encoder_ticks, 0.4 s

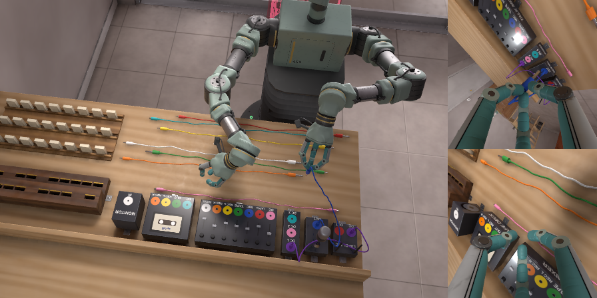R joints 97 23 -91 55 123 -144 -7, 641 -335 117, 0 -53 -85, 0 85 -53, 21, tips 0 -19 147, 16 10 146, -16 9 147. L joints 116 16 -94 88 105 -88 90, 633 5 261, 64 -13 -76, -75 13 -65, 7, tips 0 20 147, 7 -2 143, -8 -2 143. Torso joints 226. Base. Camera 1315 -212 1511, -49 -5 -87, -12 99 1
3153,2310,1015,2675,3443,409,1965,21,0,-19,147,16,10,146,-16,9,147,3371,2233,979,3044,3245,1041,3077,7,0,20,147,7,-2,143,-8,-2,143,226,0,0,2048

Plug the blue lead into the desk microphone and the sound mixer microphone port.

3153,2309,1013,2678,3445,410,1970,22,0,-19,147,16,10,147,-17,10,147,3372,2237,979,3047,3246,1041,3076,0,0,20,147,-2,0,139,1,-1,139,226,0,0,2048
